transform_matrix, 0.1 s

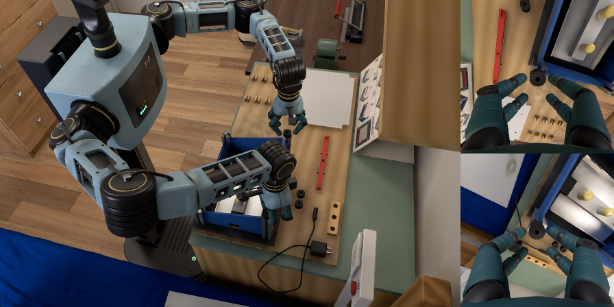R 509 -179 963, 0 0 -100, -52 85 0, 32, tips 19 -24 131, 19 24 131, -19 23 131, -19 -23 131. L 489 109 962, 0 0 -100, -96 -29 0, 31, tips 18 24 131, 19 -24 131, -19 -23 131, -19 23 131. Base. Camera 588 -615 1793, -23 56 -79, 96 27 -9
right matrix: -0.855 -0.519 0.000 0.509 -0.519 0.855 0.000 -0.179 0.000 0.000 -1.000 0.963; gripper: 0.032; thumb: 0.019 -0.024 0.131; index: 0.019 0.024 0.131; middle: -0.019 0.023 0.131; ring: -0.019 -0.023 0.131
left matrix: 0.290 -0.957 0.004 0.489 -0.957 -0.290 0.000 0.109 0.001 -0.003 -1.000 0.962; gripper: 0.031; thumb: 0.018 0.024 0.131; index: 0.019 -0.024 0.131; middle: -0.019 -0.023 0.131; ring: -0.019 0.023 0.131
base: 0.000 0.000 0.000

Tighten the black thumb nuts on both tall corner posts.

right matrix: -0.403 -0.915 0.008 0.500 -0.915 0.403 -0.002 -0.171 -0.001 -0.008 -1.000 0.963; ring: -0.019 -0.024 0.131
left matrix: 0.786 -0.618 0.002 0.480 -0.618 -0.786 0.002 0.103 0.000 -0.003 -1.000 0.963; gripper: 0.032; thumb: 0.018 0.025 0.131; middle: -0.019 -0.024 0.131; ring: -0.019 0.024 0.130
